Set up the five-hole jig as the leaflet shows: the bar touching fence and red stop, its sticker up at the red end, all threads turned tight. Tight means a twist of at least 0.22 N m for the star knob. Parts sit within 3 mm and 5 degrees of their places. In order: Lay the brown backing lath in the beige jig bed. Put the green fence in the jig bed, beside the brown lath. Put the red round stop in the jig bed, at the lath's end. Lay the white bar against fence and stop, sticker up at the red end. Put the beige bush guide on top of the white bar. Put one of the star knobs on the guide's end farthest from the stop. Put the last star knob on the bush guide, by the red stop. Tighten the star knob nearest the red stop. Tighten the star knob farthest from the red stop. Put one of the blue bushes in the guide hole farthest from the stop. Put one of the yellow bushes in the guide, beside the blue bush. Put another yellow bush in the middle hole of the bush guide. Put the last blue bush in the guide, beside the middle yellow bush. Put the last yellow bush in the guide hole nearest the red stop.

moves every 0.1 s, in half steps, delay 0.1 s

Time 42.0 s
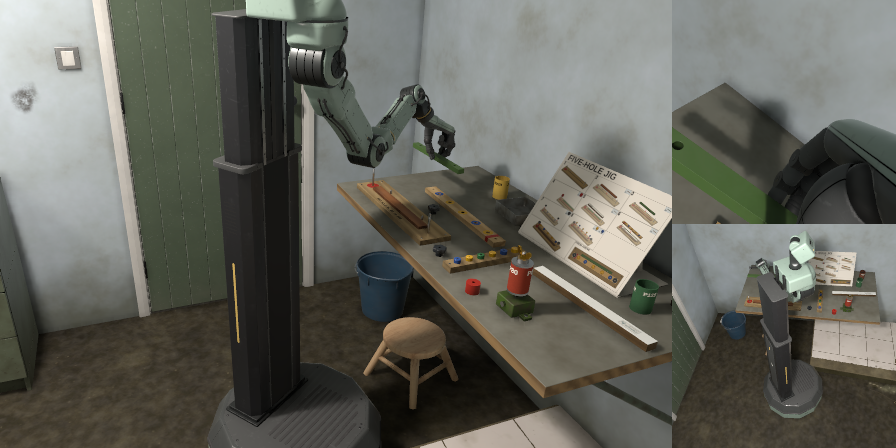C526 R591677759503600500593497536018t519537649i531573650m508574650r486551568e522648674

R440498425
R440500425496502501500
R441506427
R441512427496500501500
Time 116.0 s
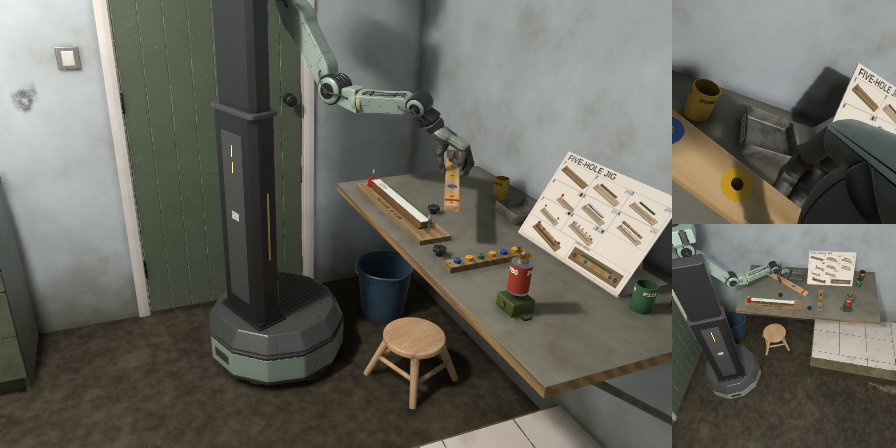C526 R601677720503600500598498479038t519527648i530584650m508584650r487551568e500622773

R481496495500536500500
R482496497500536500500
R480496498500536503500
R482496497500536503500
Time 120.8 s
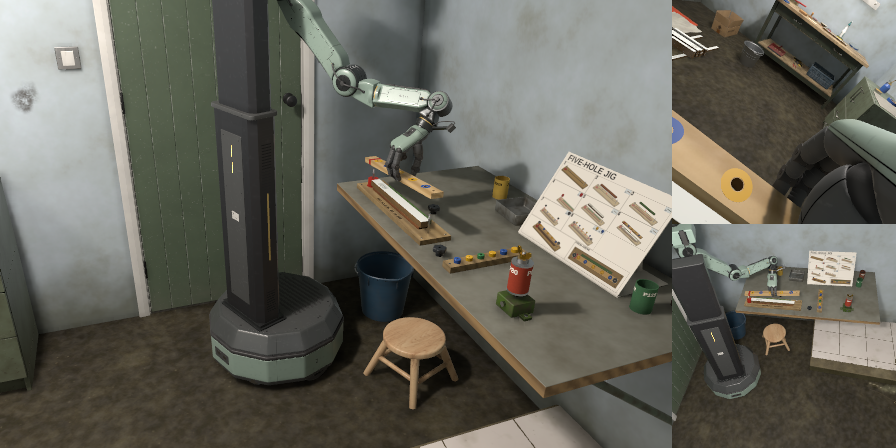C526 R560681716498600496407496464038t519527648i530584650m508584650r487551568e513614774

R497530500
R498528501
R498516501
hold
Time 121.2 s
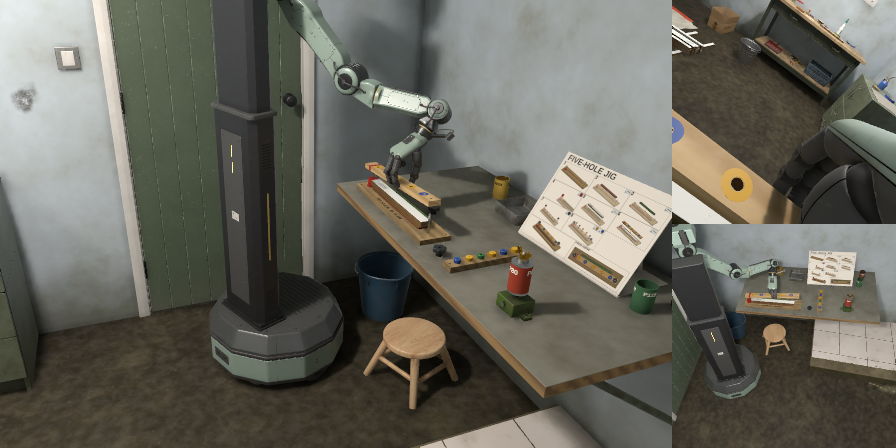C526 R559686715498600496407496465038t519527648i530584650m508584650r487551568e514613774

R500498500
Rm499483494
R500500500
R502504499504500499500
R503508497510502500500
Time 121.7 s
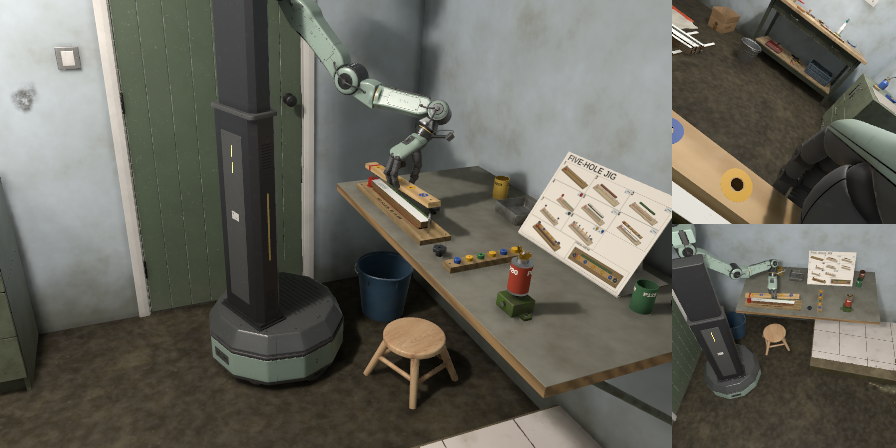C526 R560687715498600496407497464038t519527648i530584650m508584650r487551568e515612773

hold
hold
R498502501
R498504501
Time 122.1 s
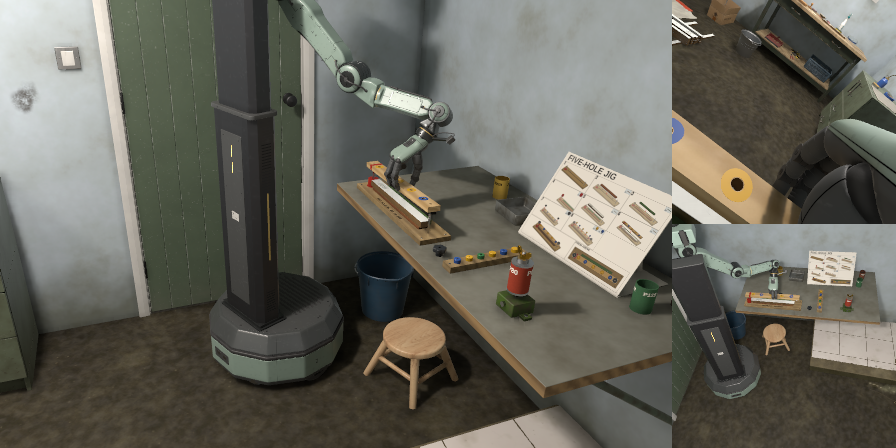C526 R560688715498600500406498465038t519527648i530584650m508584650r487551568e516610772

R500504500
R502506499
R500508500
R498508501
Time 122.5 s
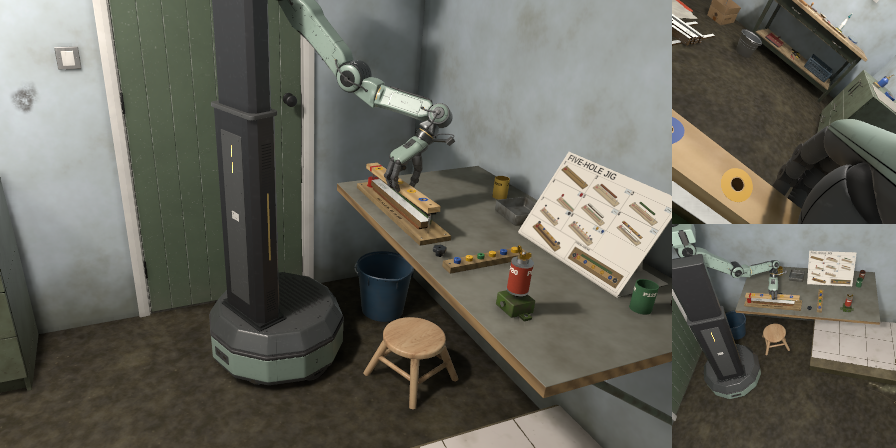C526 R560690715498600500406498465038t519527648i530584650m508584650r487551568e517610771

hold
hold
R500498500
hold
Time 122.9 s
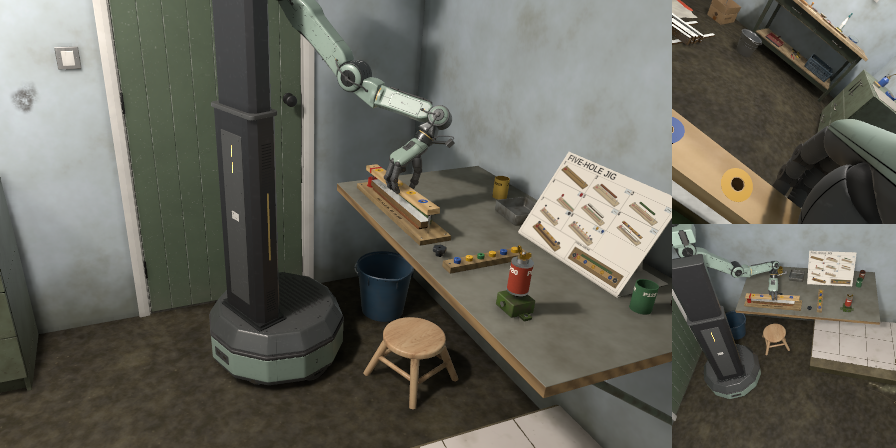C526 R560691715498600500406498465038t519527648i530584650m508584650r487551568e517609771

hold
hold
R500498500503500500500
hold
hold
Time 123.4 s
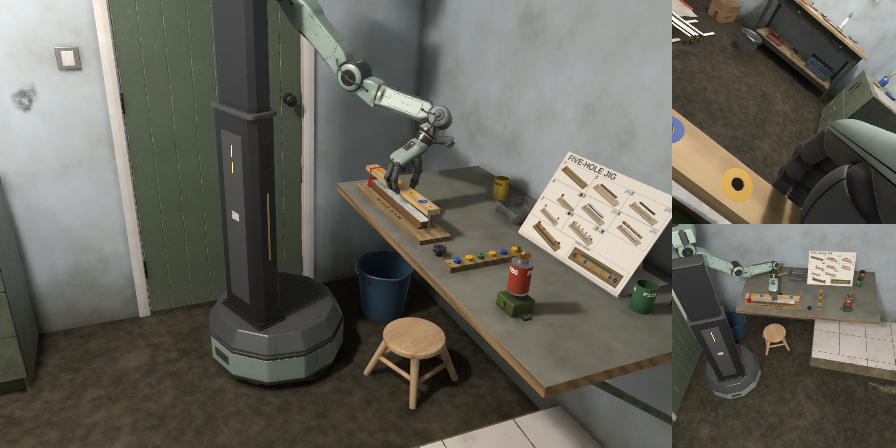C526 R560691715498600501406498465038t519527648i530584650m508584650r487551568e517609771

R500500500501500502500
R500502500
R501502502501498502500
hold
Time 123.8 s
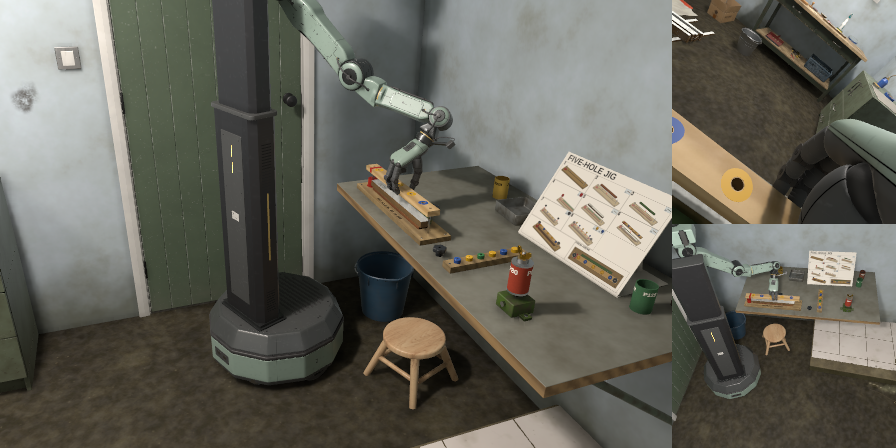C526 R560692715497600502407498464038t519527648i530584650m508584650r487551568e518608770

R500498500
R499500498503502500500
R496500498
hold
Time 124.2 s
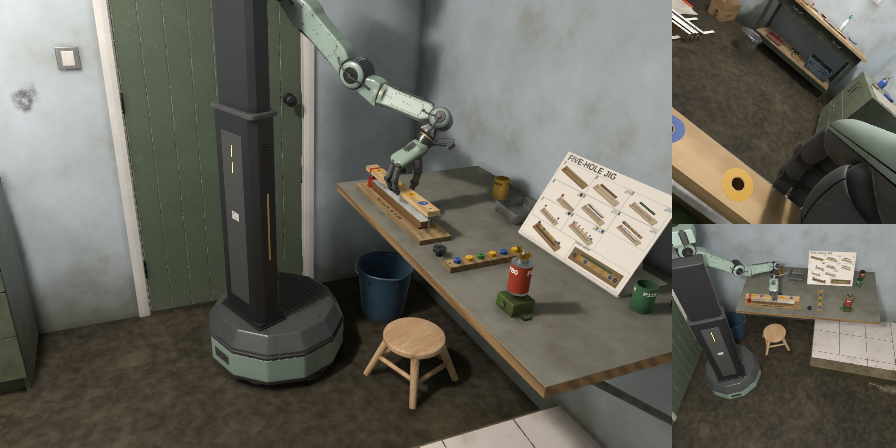C526 R560692715497600503406498465038t519527648i530584650m508584650r487551568e519607769

R497500500
R501500502
R501500502
R500500500
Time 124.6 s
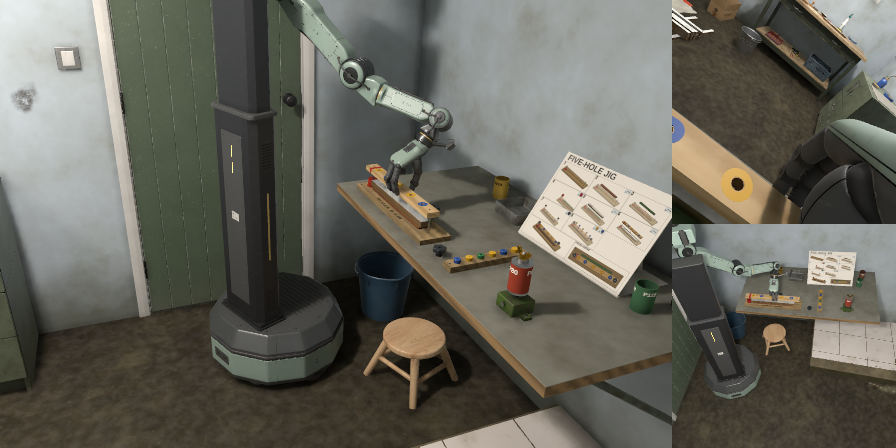C526 R560692715497600503406498465038t519527648i530584650m508584650r487551568e519606769

R500500500503500500500
hold
hold
hold
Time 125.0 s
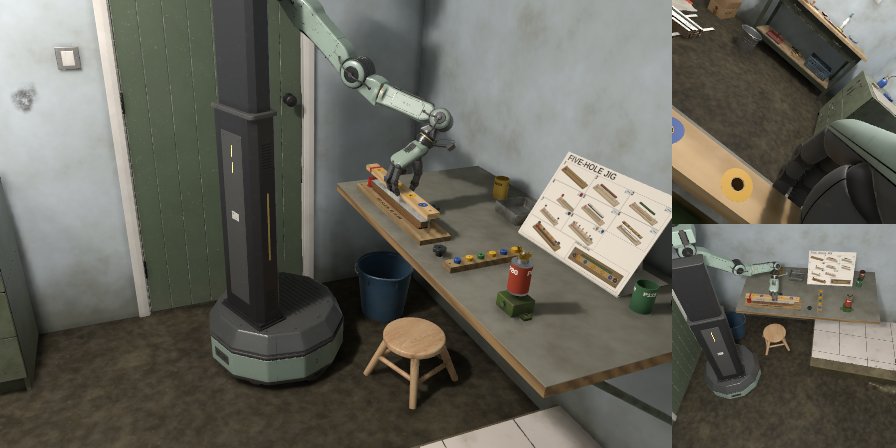C526 R560693715497600504406498465038t519527648i530584650m508584650r487551568e520606769

R500496500
Re495516504
Re491528505
Re491530505
R500500500
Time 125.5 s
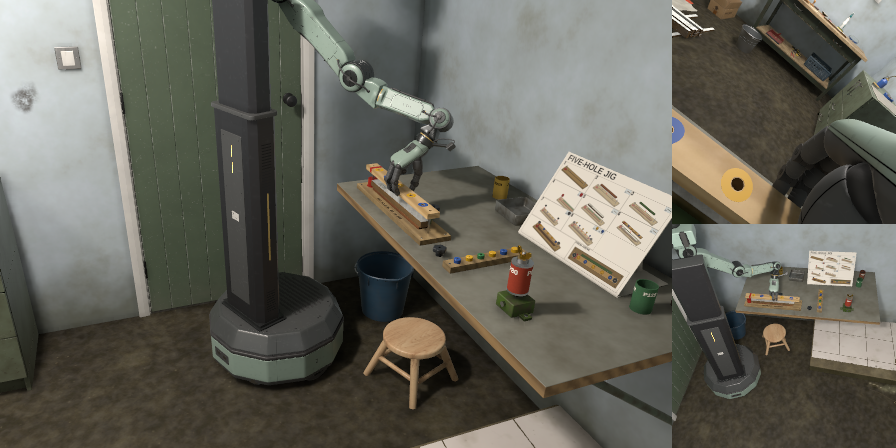C526 R560692715497600504406498465038t519527648i530584650m508584650r487551568e519609769

hold
hold
hold
R498506501
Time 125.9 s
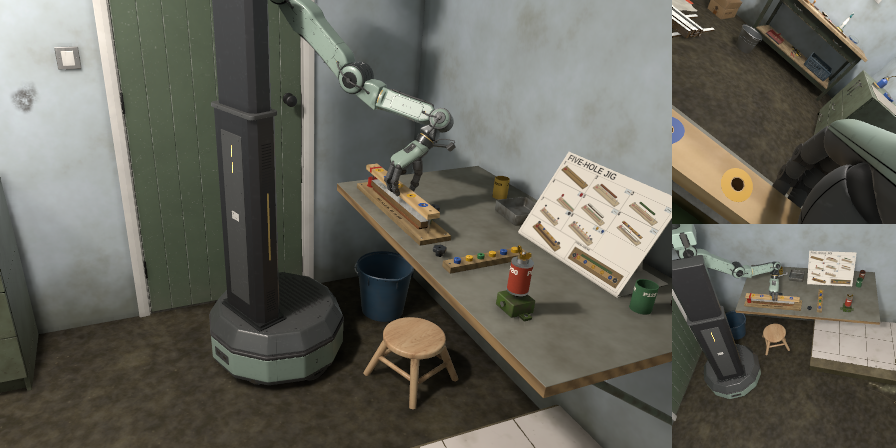C526 R560693715497600504406498465038t519527648i530584650m508584650r487551568e518611769

R498516501
R500520500
R502520499
R502520499e515484493
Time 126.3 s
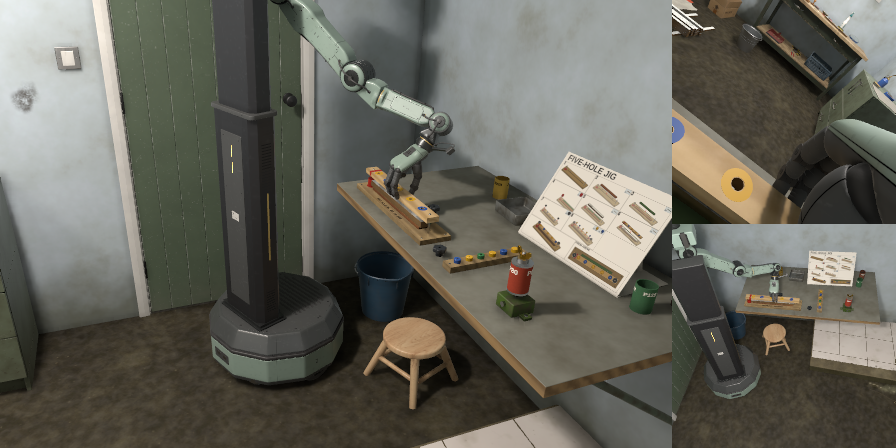C526 R560697715496600504406498465038t519527648i530584650m508584650r487551568e520609769

R500516500
R498508501
hold
hold
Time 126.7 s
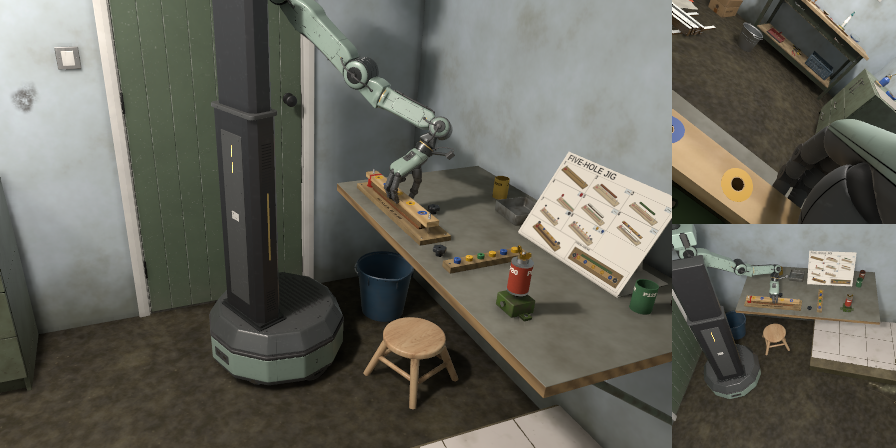C526 R560700715497600504406498465038t519527648i530584650m508584650r487551568e522606767

hold
R500500500498500501500t502524494i499489498m500487495
Rt500508499i500496500m500495499
Rt500499500i500501500m499500500
Rm500501500
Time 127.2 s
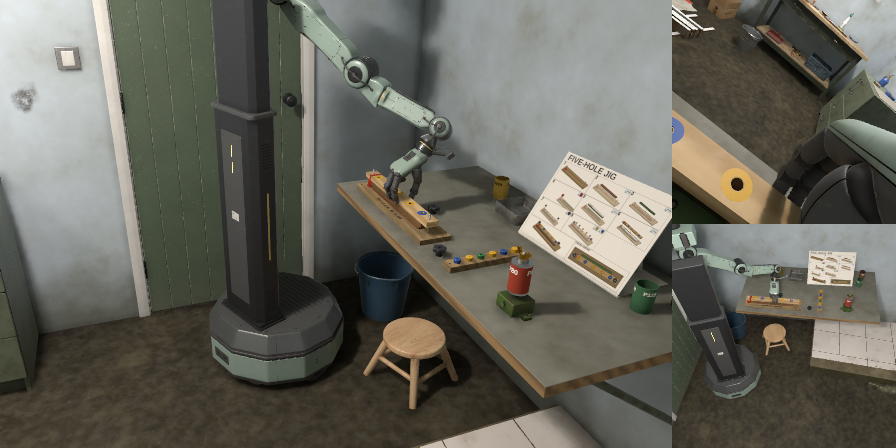C526 R560700715496600503406497465039t519526648i530584650m508584650r487551568e523605767

hold
Rt500500499i500501500m500501500
Rt500498500i500503500m500503500
Rt500494500i500507500m500507500r500499503
Rt500492500i500508500m500508499r500498507
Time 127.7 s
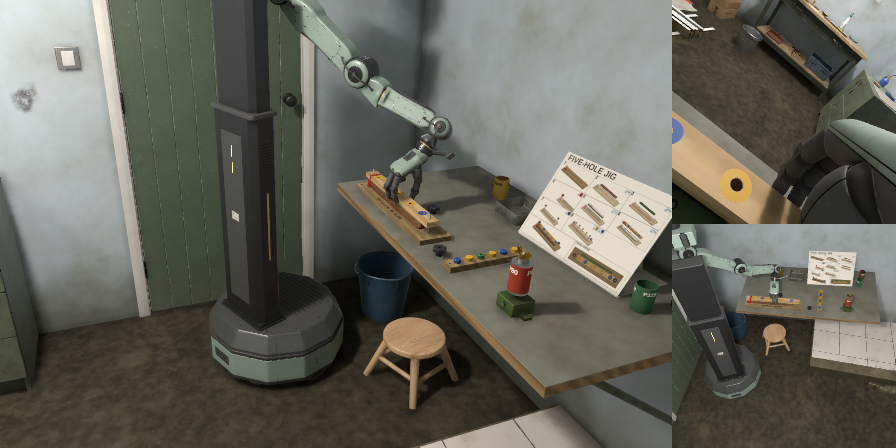C526 R560700715496600503406497465045t519523648i530587650m508588650r487551568e523605767

Rt500495500i500505500r500497508
Rt500499500r500499507
Rr500499505
Rr500500503
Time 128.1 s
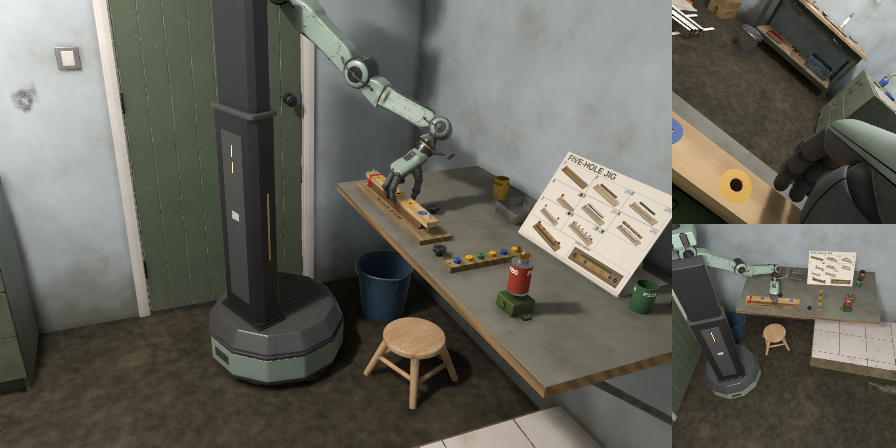C526 R560700715496600503406497465058t519518648i530594650m508595649r487549577e523605767

hold
Rr500500501
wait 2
R500482500
R500464500t500502500i500499500m501499500
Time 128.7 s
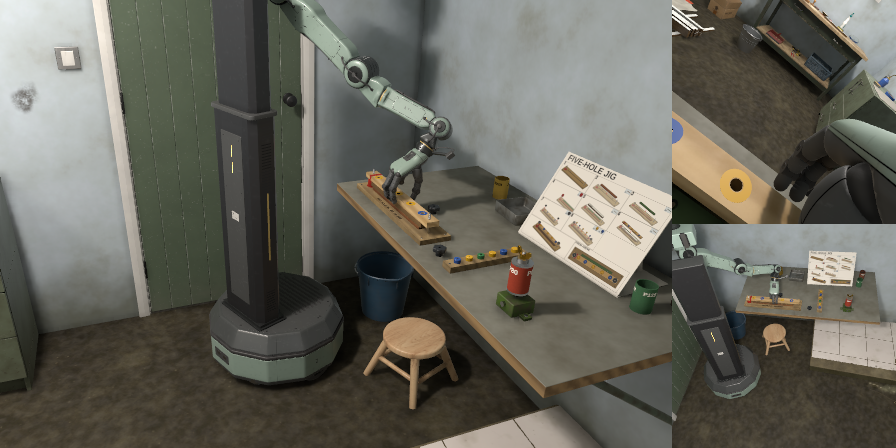C526 R560700715496600503406497465057t519518648i530594650m508595649r487548580e523605767

R500454500500494500500t501503500
R501450502500486500500t500501500m500500501
R505460503500480500500t500502500i500499500m500499500
R508470504500474500500t500499500
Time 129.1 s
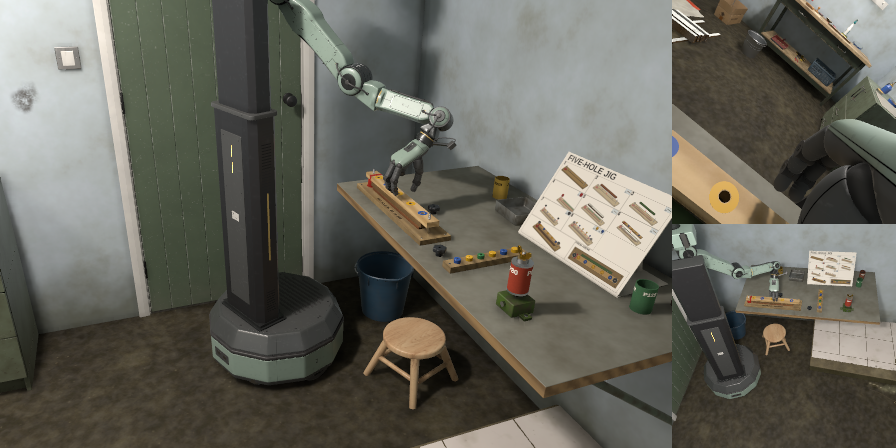C526 R560690715496600503408498460054t519520648i530593650m508594650r487548580e517613771

R511480504500470500500
R511484504499470498500t500499500
R514488504497468500500
R517490505498466501500
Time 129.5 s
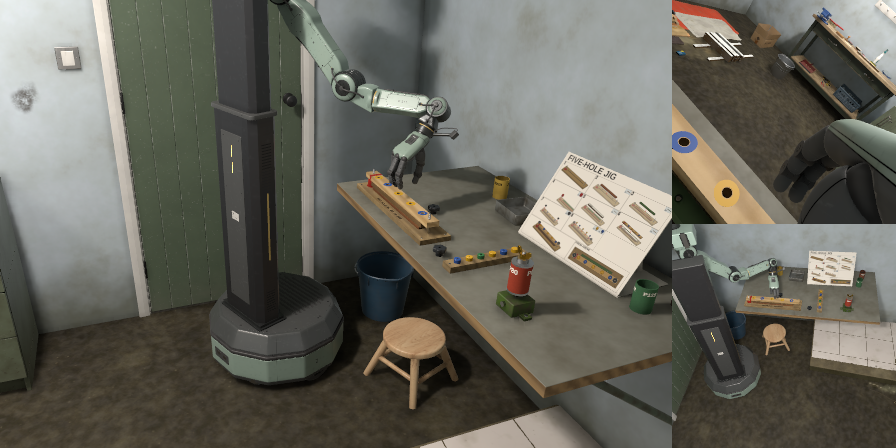C526 R563685716496600502421498439054t519519648i530592650m508593650r487548580e511621778

R522492505500460500500
R525494505499454498500
R526496507497450497500
R526498507497448497500
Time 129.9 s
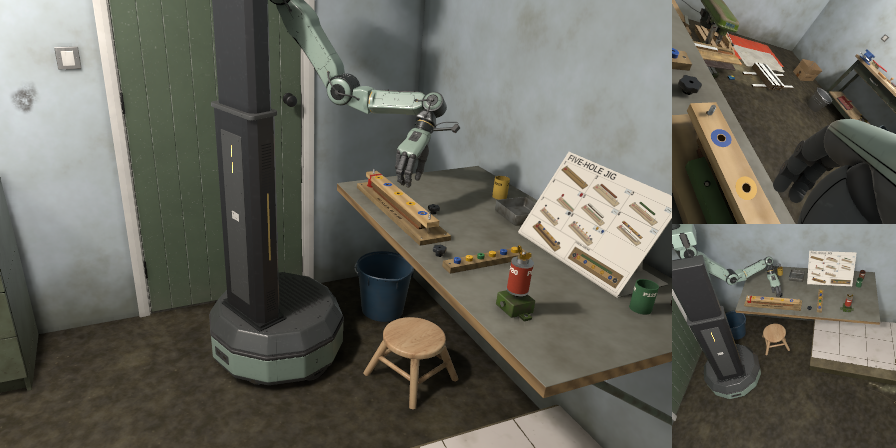C526 R568683717496600500445497417054t519519648i530592650m508593650r487548580e505626783

R526500507499448498500
R526502507500450497500
R528504506500450497500
R528504506500450497500
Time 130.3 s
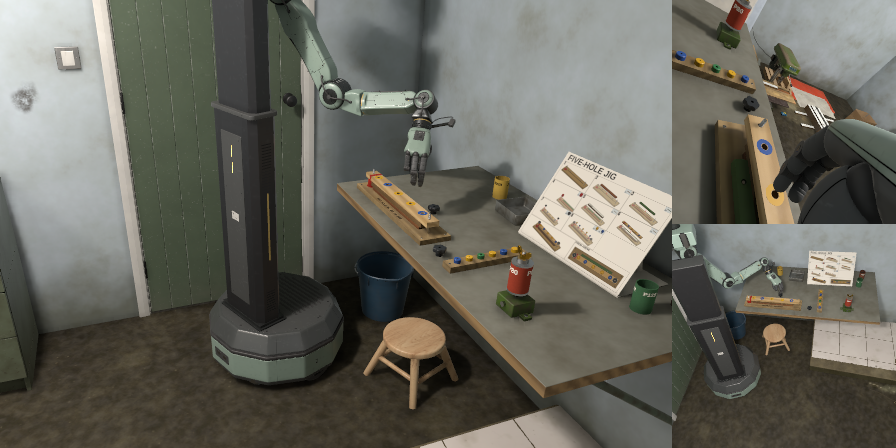C526 R574683718498600498481498402054t519519648i530592650m508593650r487548580e498630786

R526504507500448497500
R526506507499448496500
R528506506499450496500
R531506506500450497500
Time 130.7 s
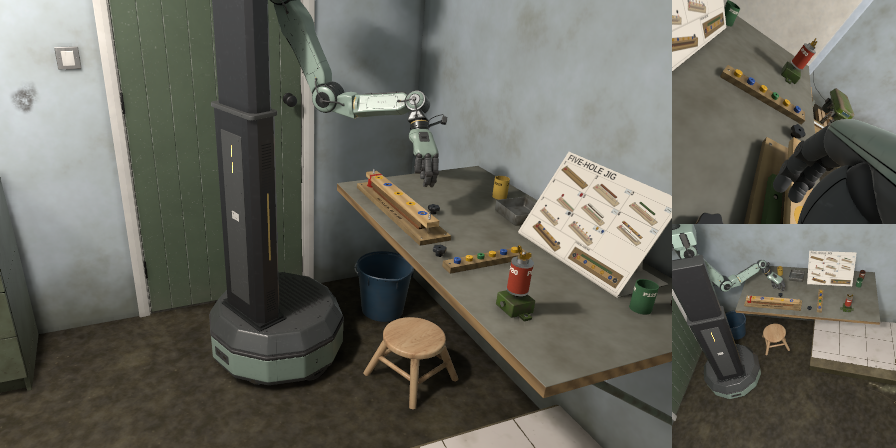C526 R580684719500600497521497402054t519519648i530592650m508593650r487548580e492633788

R529506505500454497500
R525506505500460497500
R521504506502470499500
R517504505502480499500
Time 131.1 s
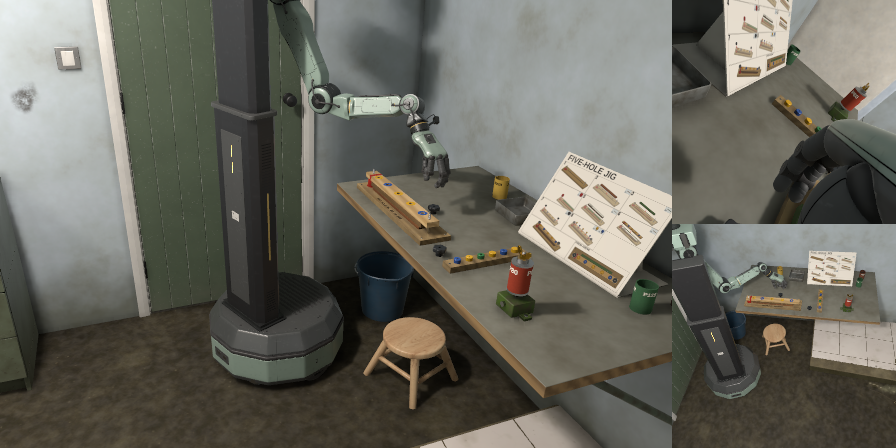C526 R587685721501600497552497414054t519519648i530592650m508593650r487548580e491634787

R511502501500488497500
hold
hold
hold
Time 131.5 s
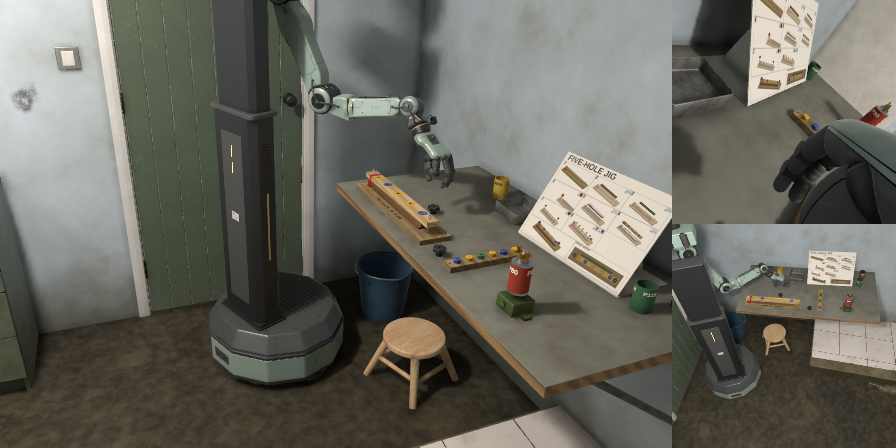C526 R589686721502600498558497419054t519519648i530592650m508593650r487548580e491633786

R498494501
R500484500e502484499
R500478500e502474499
R500484500e502480499
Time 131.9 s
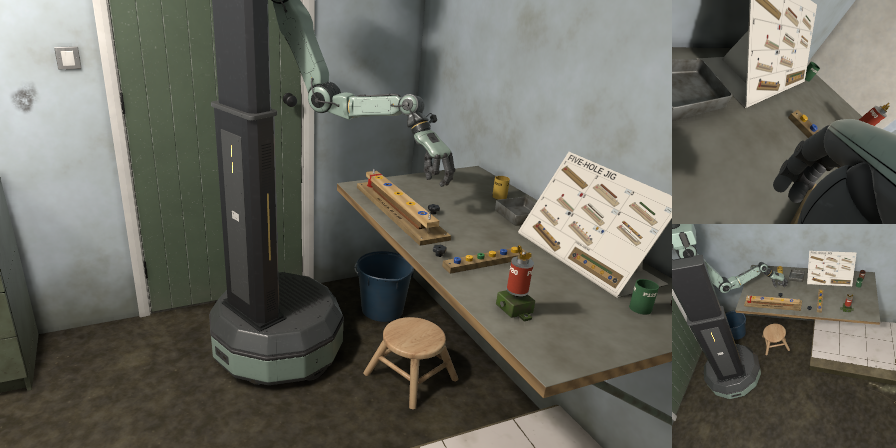C526 R589683721502600498558497418054t519519648i530592650m508593650r487548580e491631786

hold
hold
hold
hold
R500512500
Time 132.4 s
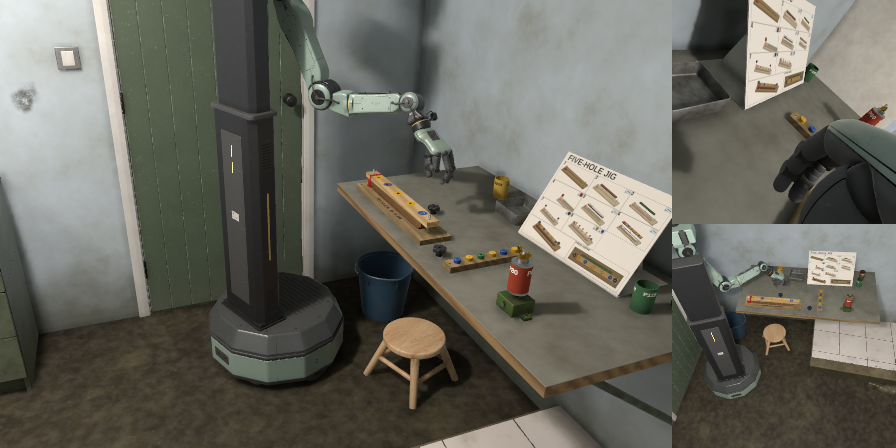C526 R589682721502600498558497418054t519519648i530592650m508593650r487548580e491630786

R500528500
R500540500
R500546500
R500542500
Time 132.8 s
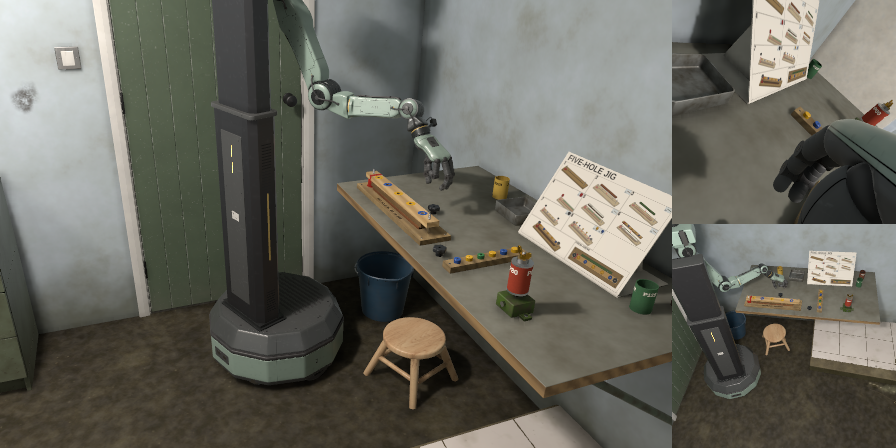C526 R589689721502600498558497418054t519519648i530592650m508593650r487548580e491630786

R500532500
R500516500
R500504500500500500500
hold
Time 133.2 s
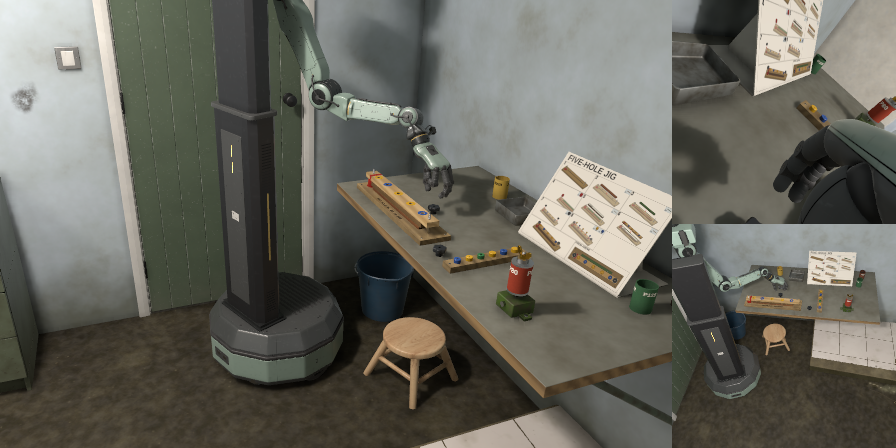C526 R589695721502600498558497418054t519519648i530592650m508593650r487548580e491630786

hold
R498512501
R497528500
R497538500501502502500
R499542498
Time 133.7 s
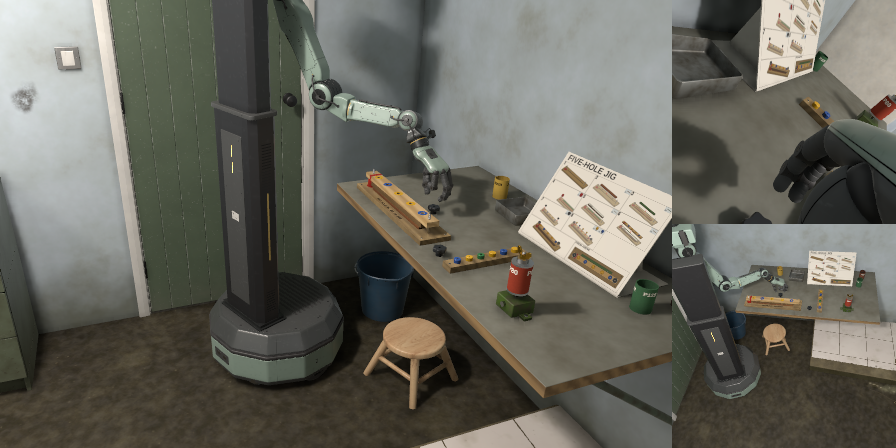C526 R588700721502600498557498418054t519519648i530592650m508593650r487548580e492629785

R498540501
R498536501
R500528500
R500522500
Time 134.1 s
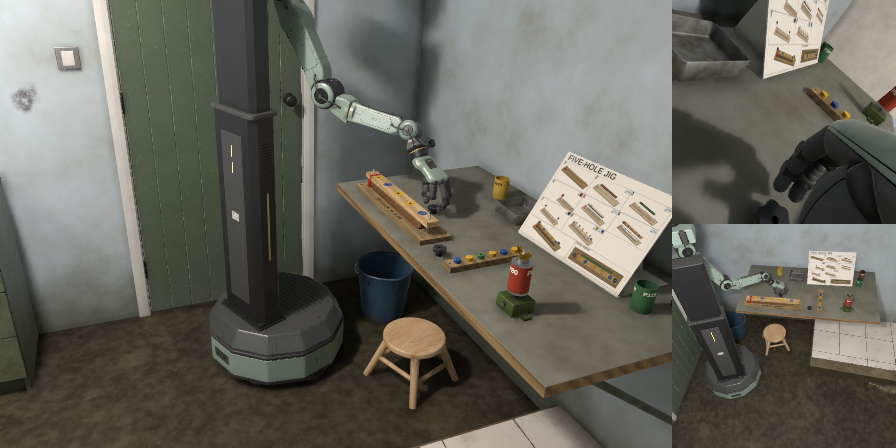C526 R588708721501600498557498418054t519519648i530592650m508593650r487548580e494628784

R498512501
hold
hold
Rt500501500i500498500m500499500
Rt500505500i500495500m500495500
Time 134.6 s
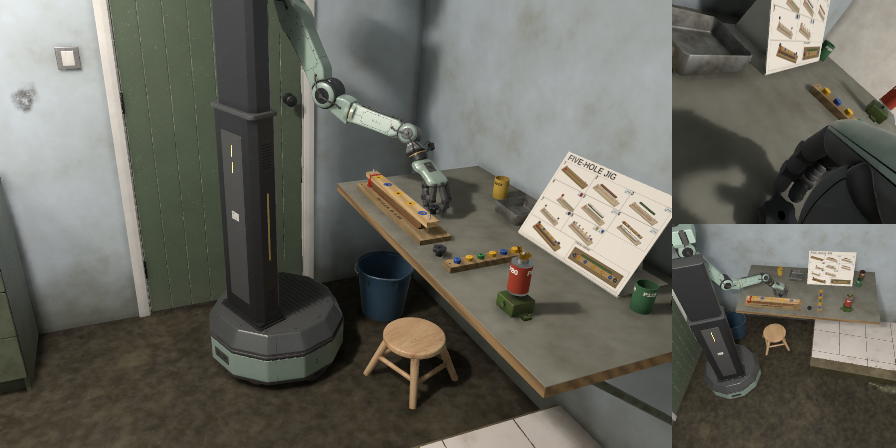C526 R588710721502600498557498418054t519519648i530592650m508593650r487548580e494628784

hold
Ri500495500m500495500
Rt500503500i500495500m500496500
Rt500503500i500495500m500496500
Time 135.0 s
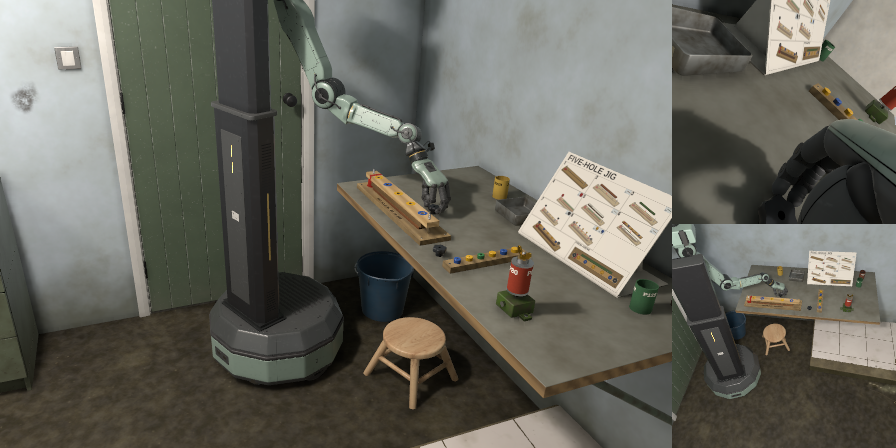C526 R588710721501600498557498418043t519524648i530585650m508587650r487548580e494628784

Rt500503500i500495500m500496500
Rt500504500i500495500m500496500
Ri500495500m500496500
Rt500499500i500501500m500496500
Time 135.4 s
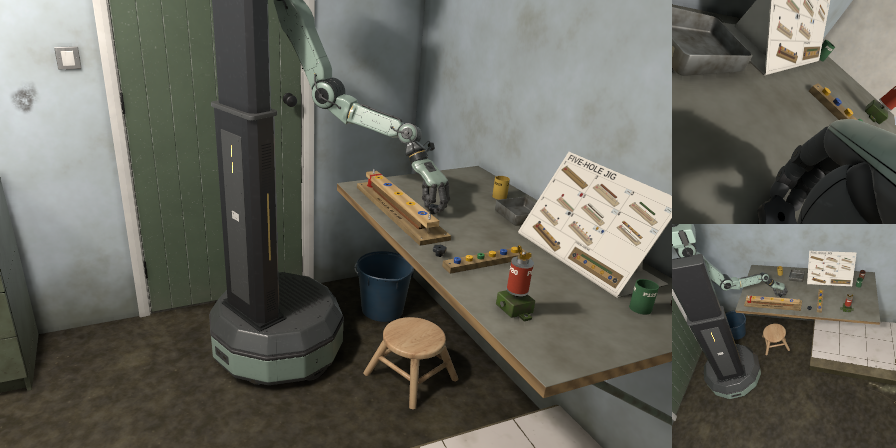C526 R588710721502600498557498418036t519527649i531581650m508582650r487548580e494628784

Rm500496500
R500500500m500495500
Rt501512498i500493499m500497499r500500499
Rt502521495i499488497m499494497r500500496
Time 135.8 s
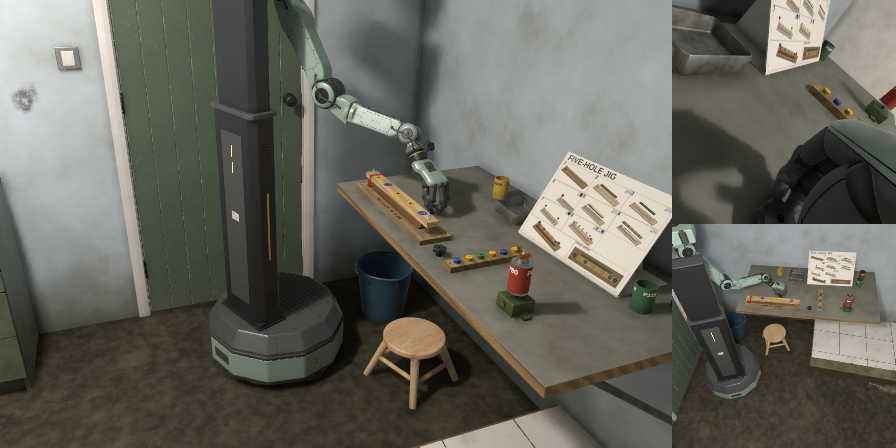C526 R588710721502600498557498418036t519525649i530582650m508578650r487548580e494628784

Rt501517497i499492498m500496498
Rt501518496i499491497m500493497r500500496
Rt501521495i499489497m500492497r500500497
Rt502522494i498488497m499491496r500500497
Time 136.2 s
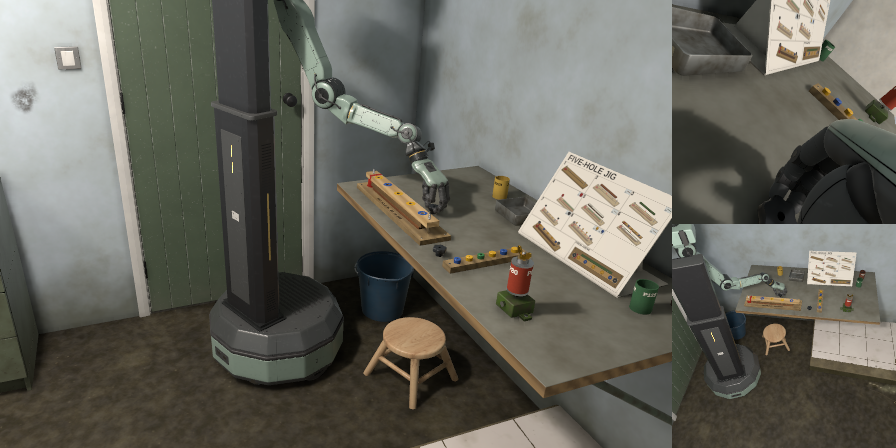C526 R588710721501600498557498418032t519528648i531579650m508579649r487548575e494628784

Rr500501497
R500496500r500501497
R500482500t502522495m500491497r500501497
R498466501
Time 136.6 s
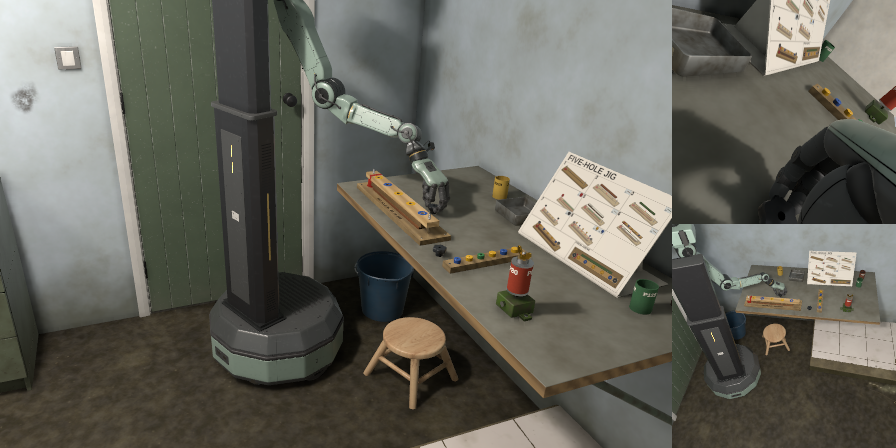C526 R588708721501600498557498418031t519529648i530580650m508579649r487549571e494628785

R499448508500492500500r500501497
R498434523500484500500
R492430545500472500500t502523494i499487496m500490496r500501498
R489432566500460500500t502526493i499485496m500488496r500502499
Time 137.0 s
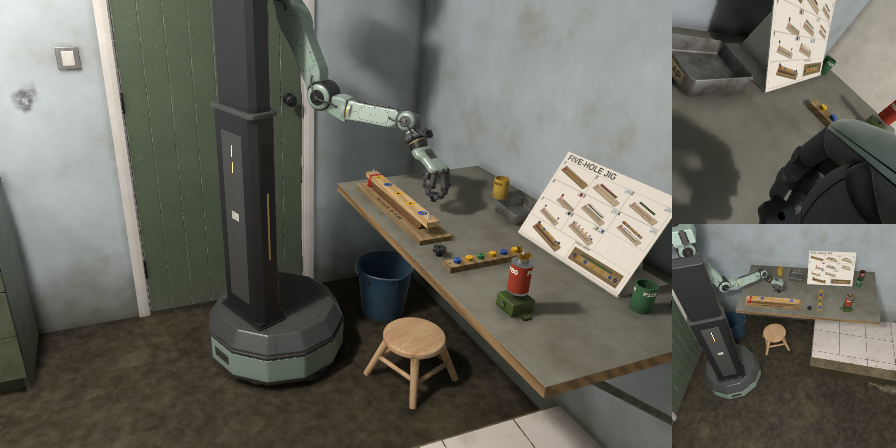C526 R587695726502600498567497426031t519529648i531580650m508579649r487551568e488631788

R487442580501452502500t503529491i498484495m500487495
R485452587501448502500t503531490i497483495m499486494
R485460587501448502500
R485466587503448500500
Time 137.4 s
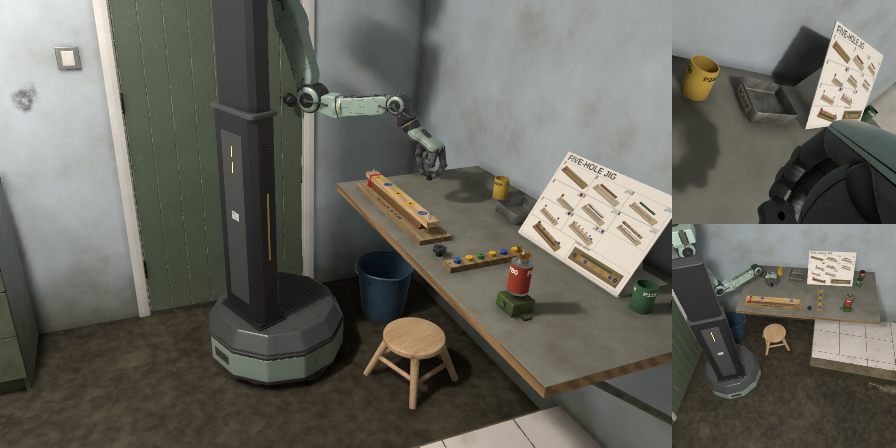C526 R585685742502600498587497451031t519529648i531579650m508579649r487552567e480634793

R487472585503448500500
R487474585503448500500
R487474585503448500500
R485478587503448500500
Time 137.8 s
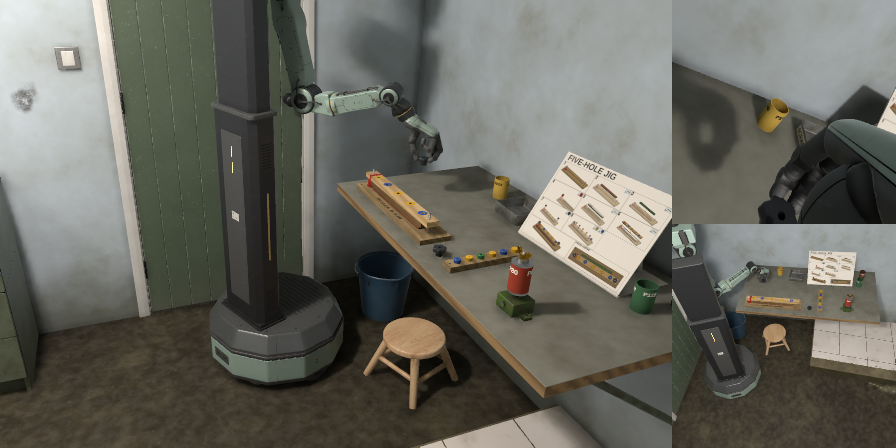C526 R581677763502600499600498493030t519530648i530580650m507579649r487552567e473637798

R486480588503448500500
R486480588503448500500
R485480589501448502500
R485480592501448502500
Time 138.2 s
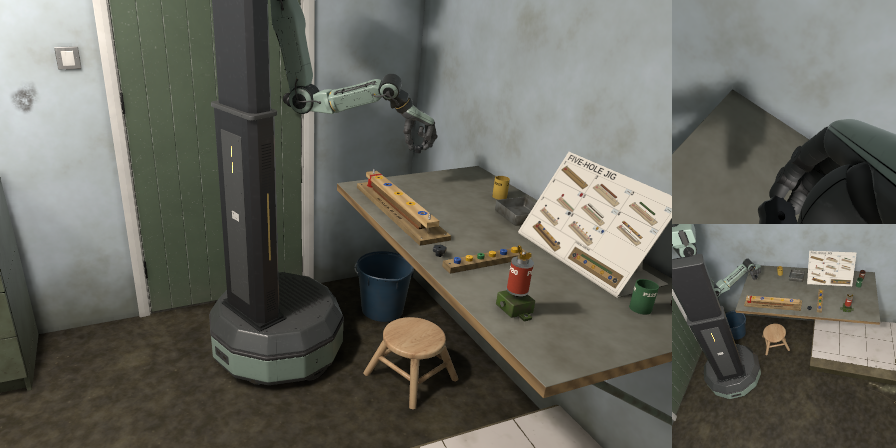C526 R578672783502600500595498532030t519530648i530580650m507579649r487552567e472637799

R486478597504448502500
R487480595504450502500
R488482587501456502500
R488484574501464502500
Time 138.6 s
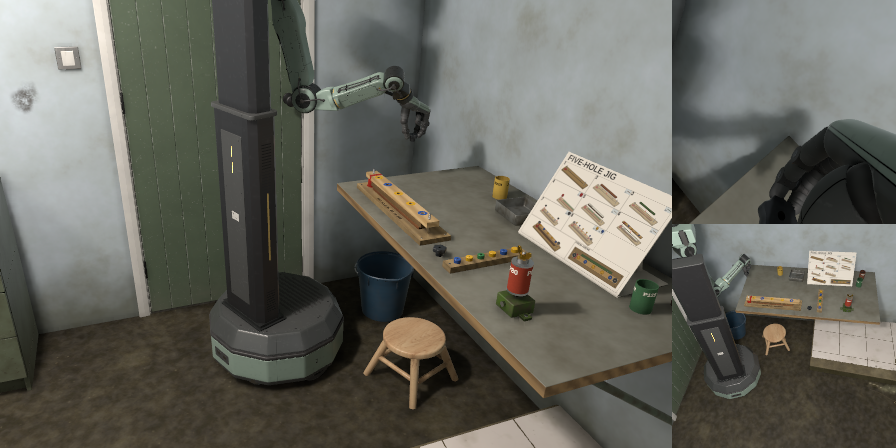C526 R575668803502600501577498564030t519530648i530580650m507579649r487552567e475636801

R491486559503474500500
R494492543503484500500
R496496524t502527492i498484495m500488496
Rt501521495i499487497m500491497
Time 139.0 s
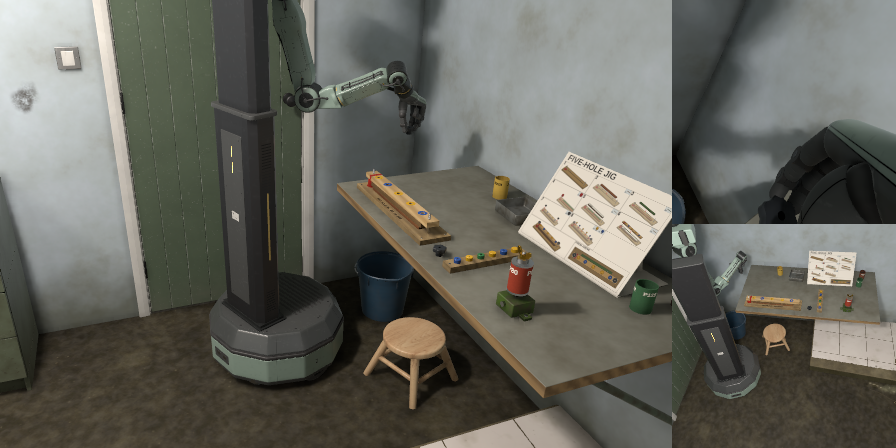C526 R574666813502600502567498574031t519530648i530580650m507579649r487552567e476636802

hold
R500500500501500502500
R500500500i498488496
B500500501
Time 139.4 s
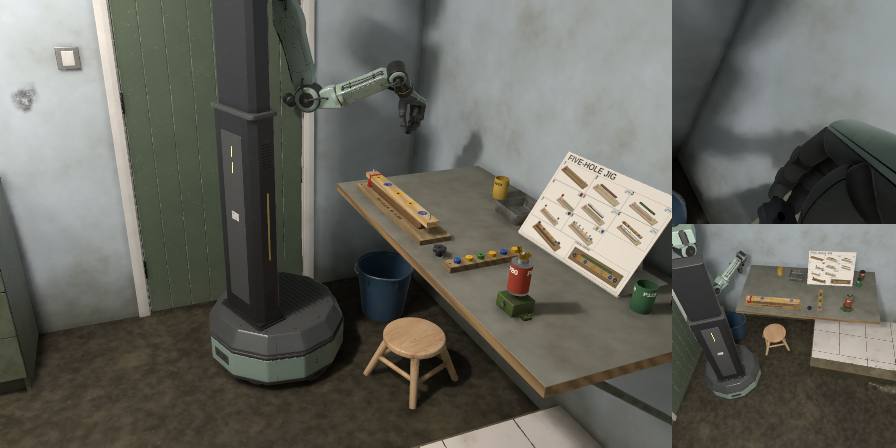C526 R573666813501600502567498574031t518529648i531579650m508579649r487552567e476636802

B500500505
B500500511
B500500519
B500500527
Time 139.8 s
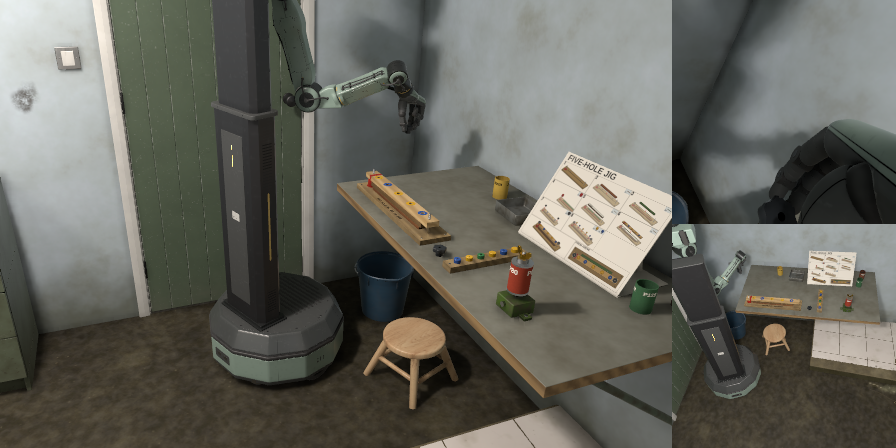C526 R573666816501600502566498575031t518529648i531579650m508579649r487552567e476636803

B500500535
B500500541
R500500503 B500500547
B500500552
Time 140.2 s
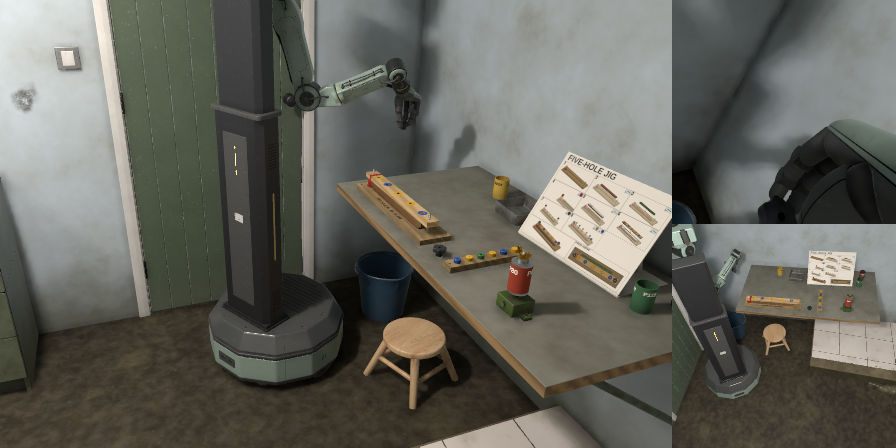C526 R570666831500600502557498582031t518529648i531579650m508579649r487552567e475636806

B500500557
B500500561
B500500563
B500500565
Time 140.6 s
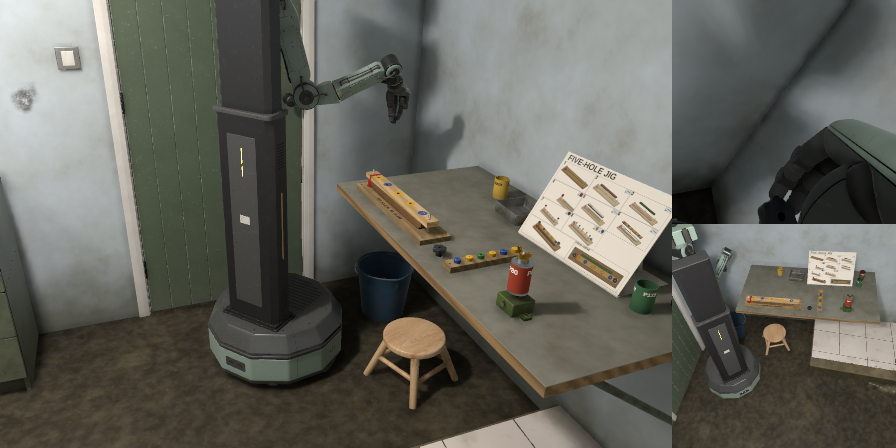C526 R559666856500600502539498592031t518529648i531579650m508579649r487552567e471636814

B500500566
B500500566
Rt503522494 B500500565
B500500563
